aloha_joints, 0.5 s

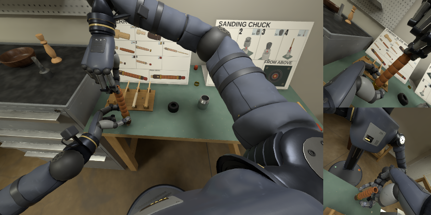R joints 93 22 -71 83 130 -103 -74, 438 -38 1070, -2 1 -100, -84 54 2, 10, tips 15 32 125, 24 58 126, 6 55 123, -10 43 56, -22 41 51. L joints 43 45 -74 133 -7 -41 143, 435 -33 940, 12 -95 -29, -99 -12 1, 38, tips 15 -20 124, 24 -73 125, 7 -73 125, -10 -41 65, -22 -40 57. Torso joints 634. Base. Camera 117 -33 1339, 55 -28 -79, -45 -89 0
[0.751, 0.791, -1.300, 2.315, -0.128, -0.712, 2.494, 0.40, 0.015, -0.020, 0.124, 0.024, -0.073, 0.125, 0.007, -0.073, 0.125, -0.010, -0.041, 0.065, -0.022, -0.040, 0.057, 1.618, 0.384, -1.239, 1.456, 2.261, -1.800, -1.291, 0.10, 0.015, 0.032, 0.125, 0.024, 0.058, 0.126, 0.006, 0.055, 0.123, -0.010, 0.043, 0.056, -0.022, 0.041, 0.051, 0.634, 0.000, 0.000, 0.000]

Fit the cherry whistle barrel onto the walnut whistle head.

[0.903, 0.802, -1.309, 2.374, 0.044, -0.789, 2.471, 0.39, 0.015, -0.021, 0.124, 0.024, -0.074, 0.125, 0.007, -0.073, 0.125, -0.010, -0.041, 0.065, -0.021, -0.039, 0.059, 1.624, 0.382, -1.237, 1.452, 2.264, -1.804, -1.288, 0.00, 0.016, 0.045, 0.121, 0.023, 0.052, 0.123, 0.005, 0.050, 0.121, -0.010, 0.043, 0.057, -0.021, 0.042, 0.052, 0.631, 0.000, 0.000, 0.000]
